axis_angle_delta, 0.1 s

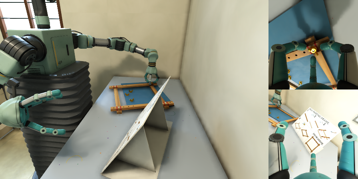R 294 -396 244, 86 50 -7, 50 -86 -4, 142, tips 0 -82 147, 71 41 147, -71 41 147. L 606 389 38, 0 0 -100, 93 36 0, 42, tips 0 29 133, 25 -15 133, -25 -15 133. Base. Camera 583 -795 500, -9 91 -41, 99 11 1

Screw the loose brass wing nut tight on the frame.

right position: 0.0 0.0 0.0
left position: 0.1 -0.1 0.0; rotation: 0.00 0.00 1.00 38.5; gripper: 4.3; thumb: 0.0 0.0 0.0; index: 0.0 0.0 0.0; middle: 0.0 0.0 0.0
base: 0.0 0.0 0.0
